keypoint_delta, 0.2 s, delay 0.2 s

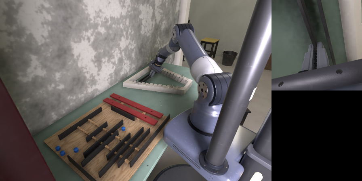R 113 580 1168, -35 90 25, -74 -43 52, 5. Base. Camera 615, -1 53 85, 100 3 0

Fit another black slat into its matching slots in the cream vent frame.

R501500501509507490487494505
